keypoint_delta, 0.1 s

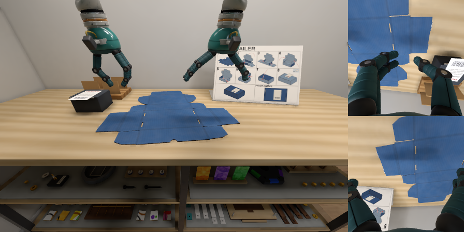R 141 95 407, -3 99 11, -100 -3 -4, 126, tips 0 -102 126, 12 101 130, -12 101 130. L -196 95 405, 7 99 9, -100 7 -1, 32, tips 0 25 145, 12 -24 146, -12 -24 146. Base. Head 0 30. Camera 247, 0 50 87, 100 0 0

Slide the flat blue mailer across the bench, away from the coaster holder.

R482540513488496548490486535t500500500i500501500m500501500 L485548516520497536528485535t500500500i500499500m500499500 B500500500
